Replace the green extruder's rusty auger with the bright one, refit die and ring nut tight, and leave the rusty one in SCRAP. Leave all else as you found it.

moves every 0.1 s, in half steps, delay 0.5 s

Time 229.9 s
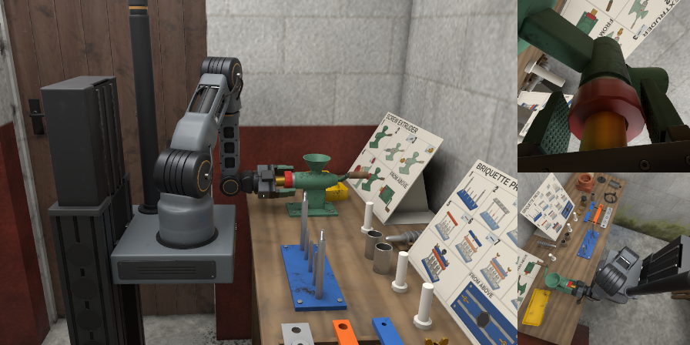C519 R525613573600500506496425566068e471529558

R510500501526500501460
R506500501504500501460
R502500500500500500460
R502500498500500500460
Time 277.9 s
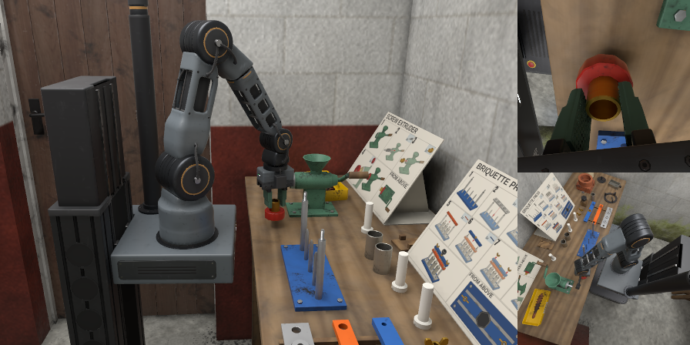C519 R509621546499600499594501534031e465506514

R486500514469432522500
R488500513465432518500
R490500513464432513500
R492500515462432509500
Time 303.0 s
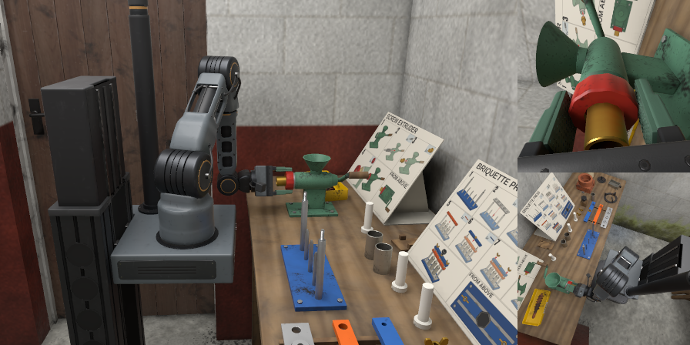C519 R523613573600500506501595468059e470529558

R502498498622500506500
R500498498620498506500
R500498498620498506500
R500498498620498506500
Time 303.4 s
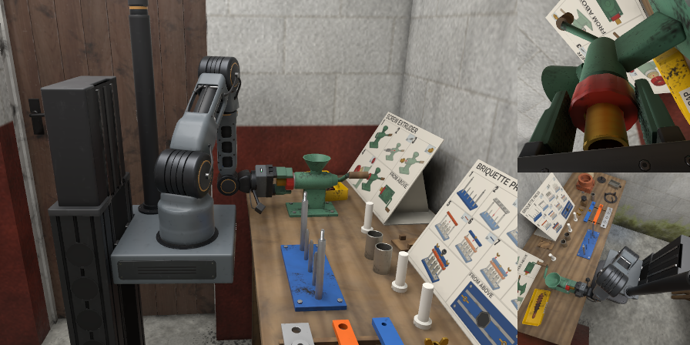C519 R523613573600500506497586551059e470529558

R500498498622498508500
R500498498622498506500
R500498498620498506500
R501498496620498506500
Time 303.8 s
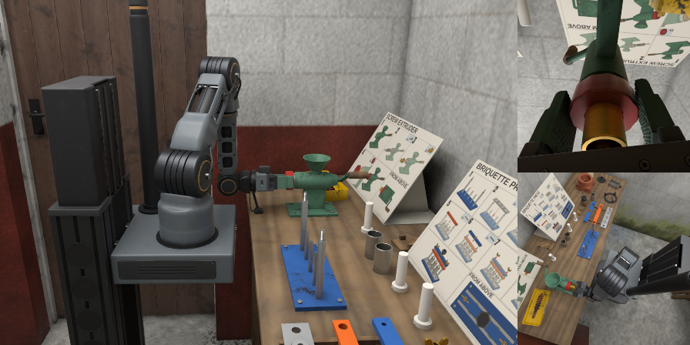C519 R524613573600500506494515599059e470529558

R501498496620498506500
R501498496620500506500
R501500496620500506500
R501500496612500505510
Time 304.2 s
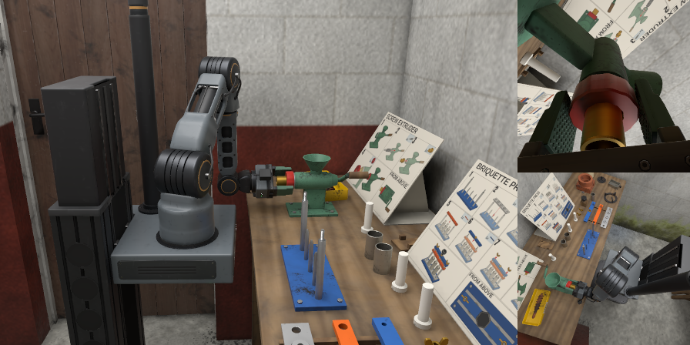C519 R524613573600500506496432573059e470529558

R501500496572500504500
R501500496528500500500
hold
hold
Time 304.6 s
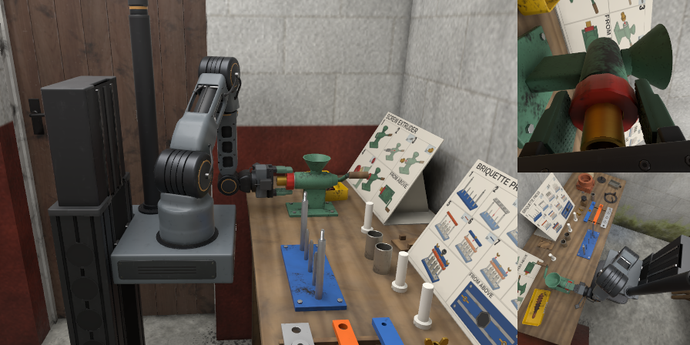C519 R524613574600500506501400494059e470529558

hold
R500500500490500499500
R500500500450500497500
R500500500406500495500
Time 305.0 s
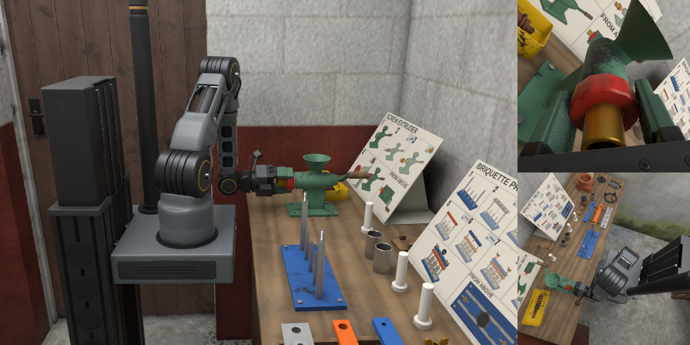C519 R524613573600500506503412452062e470529558

R500500500384500492500
R500500500380500492500
R500500500380500492500
R500500500380502492500
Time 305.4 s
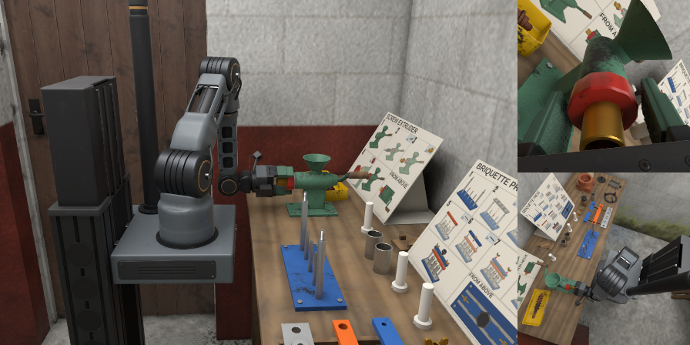C519 R524613573600500506502406466069e470529558

R500500500380502492500
R500500500380500492500
R500498500380500494500
R500500500380500492500
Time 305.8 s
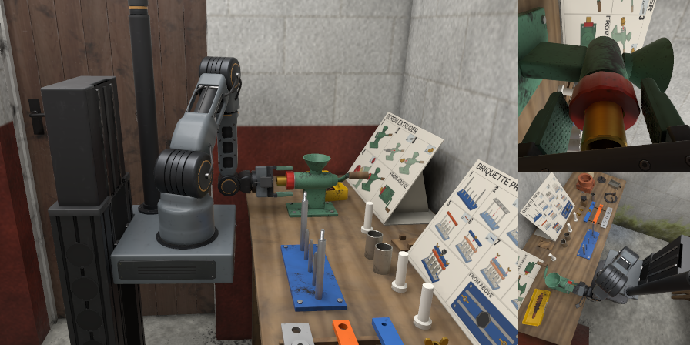C519 R524613573600500506497408540069e470529558

R500500500380500492500
R500500500378500492500
R500500500378500494500
R500500500380500494500
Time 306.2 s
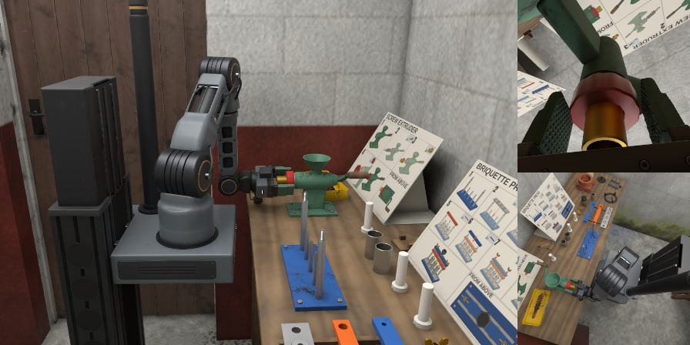C519 R524613573600500506494473596069e470529558

R500500500380500492500
R500500500380500492500
R500500500380502492500
R500500500388502493460
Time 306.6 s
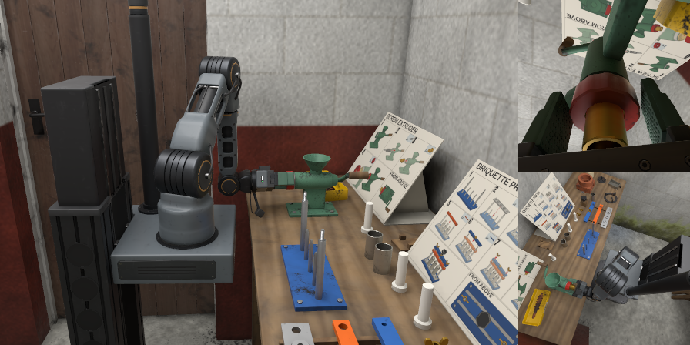C519 R524613573600500506495558581069e470529558

R500500498428500496460
R500500498474500499460
R500498500496500499500
R500500500500500500460
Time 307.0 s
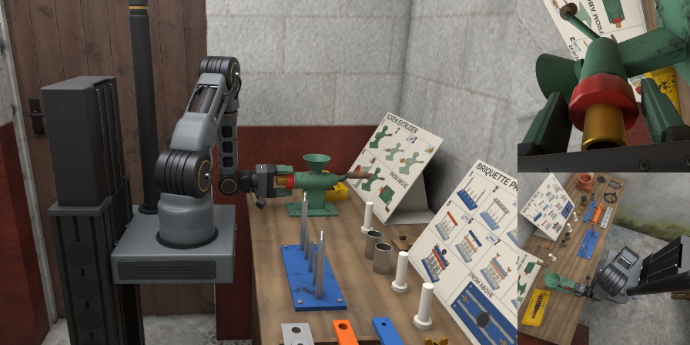C519 R524613573600501506499600507069e470529558

R500500500500500500490
R500500500500500500490
R500500500500500500490
hold
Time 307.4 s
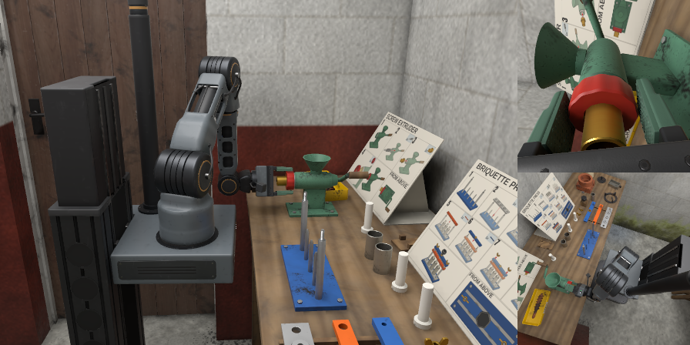C519 R524613573600500505502594465059e470529558

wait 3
R500500500542500504500
R500500500582500505500
R500500500598498507500
R500500500600498505500
R500500500600500505500
R500500500600500505500
R500498500600500505500
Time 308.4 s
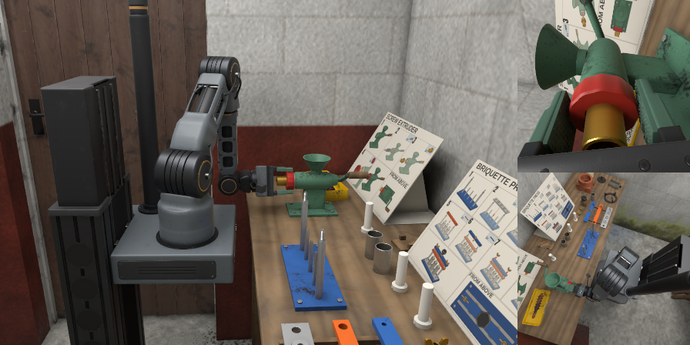C519 R524613573600500506501597475059e470529558

R500498500600500505500
R500498500600500505500
R500498498600500505500
R500498498600498505500
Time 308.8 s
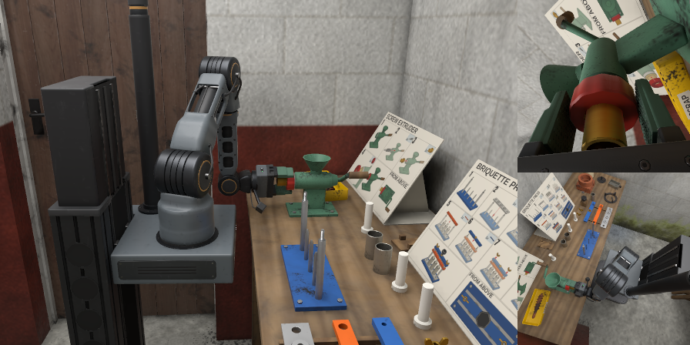C519 R524613573600500506497589546059e470529558

R500498498600498505500
R500498498600498505500
R500498498600498505500
R501498496600498505500
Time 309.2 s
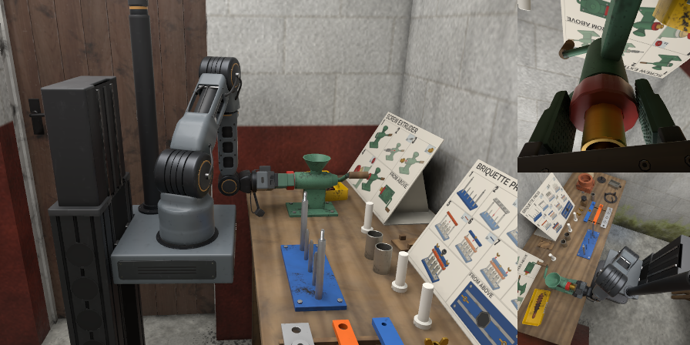C519 R524613573600500506494535594059e470529558

R501498496596498505500
R501498496572498504500
R501498496546500502500
R501498496534500501500
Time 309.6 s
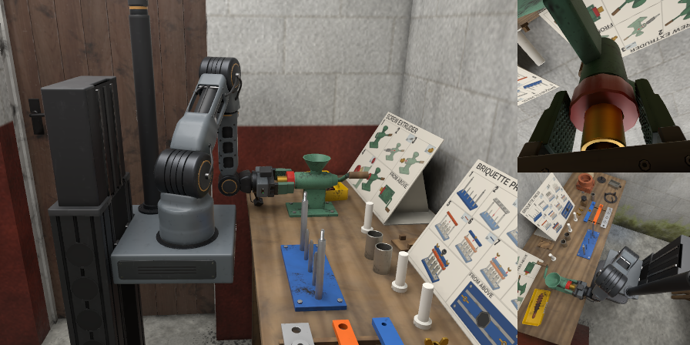C519 R524613573600500506494463593059e470529558

R501498496532500500500
R501498496530500500500
R501498496530500500500
R501500496530500500500
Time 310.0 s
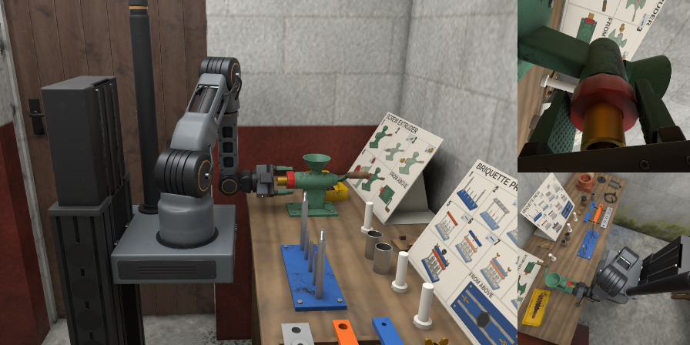C519 R524613574600500506497414551059e470529558

R501500496530500500500
R501500494532500500500
R501500494532500500500
R501500496530500502500
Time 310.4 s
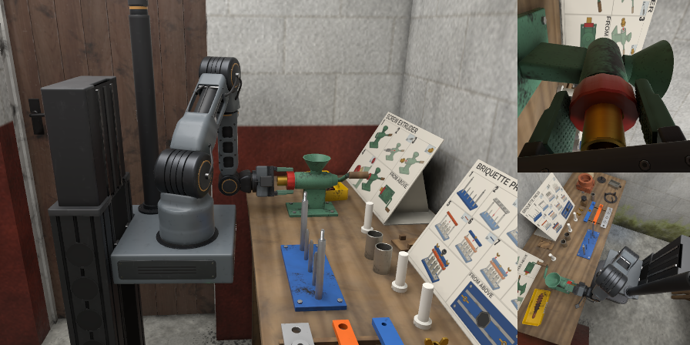C519 R524613574600500506498404528059e470529558

R502500498530500502500
R500500500498500500500
R500500502486500498500
hold
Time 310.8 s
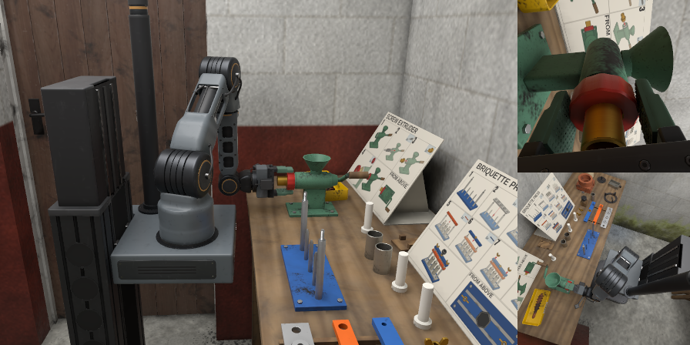C519 R524613573600500506499400506059e470529558

R500500500
hold
R500500500498500500513
hold
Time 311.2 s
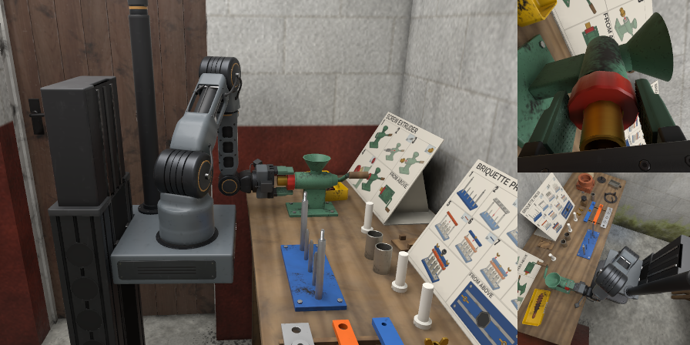C519 R524613573600500506501400493059e470529558

hold
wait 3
R498500500498500500522
R490500499
R476500499
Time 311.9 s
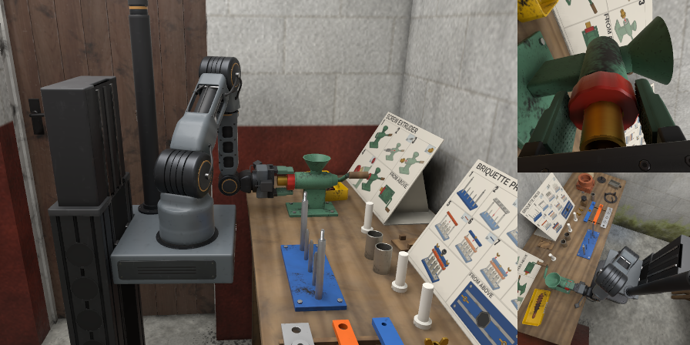C519 R524613573600500506500400496064e470529558

R456498498
R440496498496500499500
R438492498482500498500
R446486497466500497500
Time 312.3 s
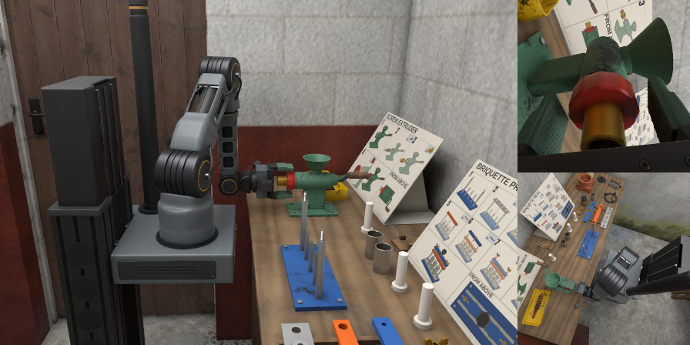C519 R524613573600500506500400497085e470529558

R458478496452500498500
R466472497440502496500
R470470498434502495500
R470470500434500495500
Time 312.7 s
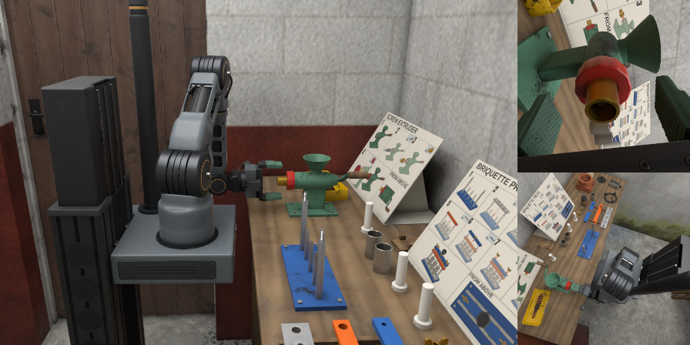C519 R514613573600500506500400500094e464528559

R472470498436500495500
R474472499440500496500
R480478499454500498500
R486486500470500498500
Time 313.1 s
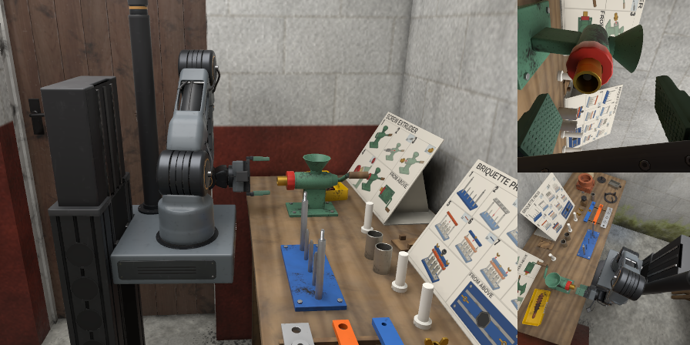C519 R505608572600500506498407537094e455525556

R494494499484500498500
hold
hold
hold
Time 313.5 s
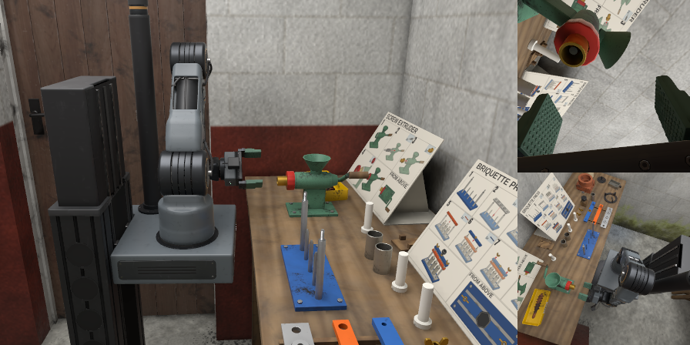C519 R499601572600500506495435576094e450519549

hold
hold
hold
hold
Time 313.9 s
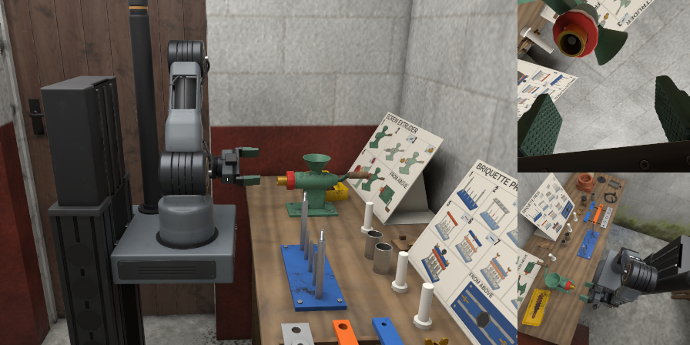C519 R498600572600500506495441581094e449518548

hold
hold
hold
hold
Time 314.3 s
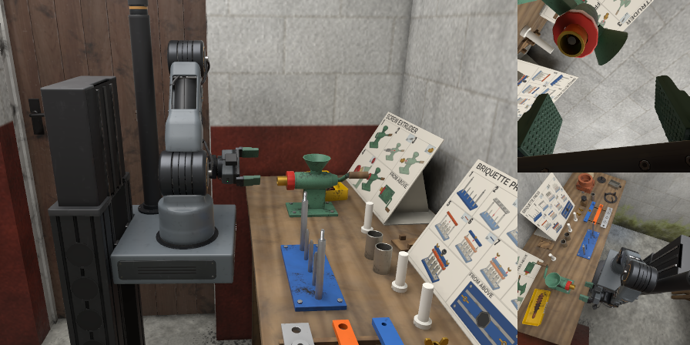C519 R498601572600500506495441580094e449518548

hold
hold
